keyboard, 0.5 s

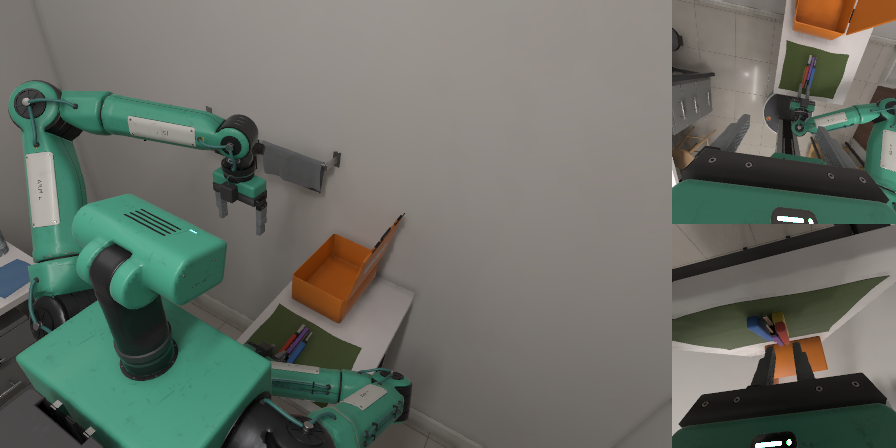R -69 1002 673, 40 58 71, -87 -2 50, 26. L -160 569 721, 0 100 0, 88 0 -48, 97. Base. Camera 1063, 6 61 79, 99 -10 0

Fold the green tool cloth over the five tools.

R> d5 r9 w23 k1 e13 j13 z3 L> a15 f33 w13 x9
